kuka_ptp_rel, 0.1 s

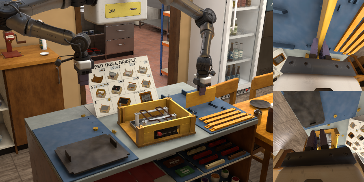R joints 66 74 -96 129 66 -73 -25, 341 -339 334, 0 -1 -100, -99 10 -1, 13. L joints 14 63 -64 102 46 -55 -44, 292 392 109, -1 0 -100, 100 1 -1, 10. Torso joints 653. Base. Camera 1614 -820 846, -80 47 -38, 51 86 0

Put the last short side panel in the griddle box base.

R: PTP_REL {A1 0.01, A2 0.07, A3 0.00, A4 0.01, A5 0.02, A6 -0.01, A7 -0.05}
L: PTP_REL {A1 0.43, A2 1.48, A3 0.82, A4 3.70, A5 0.45, A6 -2.29, A7 2.45}
L: GRIP(0.0)
